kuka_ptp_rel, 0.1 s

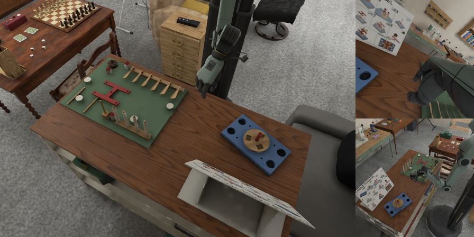R joints -16 4 132 -21 -104 28, 518 72 1054, 0 4 -100, 93 -38 -1, 21, tips 19 28 149, 20 84 150, 8 52 90, -13 49 80. Torso joints 759. Base. Camera 1226 194 1851, -53 -20 -82, -38 92 2

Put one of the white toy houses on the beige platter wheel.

PTP_REL {A1 2.39, A2 -0.65, A3 0.95, A4 -1.09, A5 -0.87, A6 0.89}
GRIP(20.9)
